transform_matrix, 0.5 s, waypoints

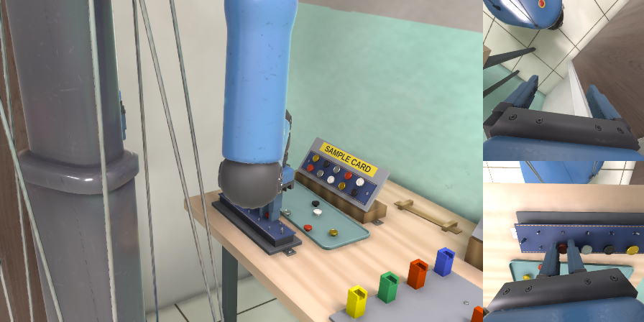R 303 -162 46, 1 0 -100, 40 92 0, 19. L 370 342 136, 0 -1 -100, 5 100 0, 94. Base. Camera -652 -490 617, 84 36 -40, 40 -92 2
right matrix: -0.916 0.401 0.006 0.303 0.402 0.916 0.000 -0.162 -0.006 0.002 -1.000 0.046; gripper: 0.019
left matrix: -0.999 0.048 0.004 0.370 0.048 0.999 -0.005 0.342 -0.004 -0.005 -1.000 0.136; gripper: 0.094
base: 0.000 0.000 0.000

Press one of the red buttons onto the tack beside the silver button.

right matrix: -0.916 0.402 -0.001 0.303 0.402 0.916 -0.001 -0.162 0.000 -0.001 -1.000 0.048; gripper: 0.029
left matrix: -0.999 0.048 0.003 0.371 0.048 0.999 -0.004 0.341 -0.003 -0.004 -1.000 0.136
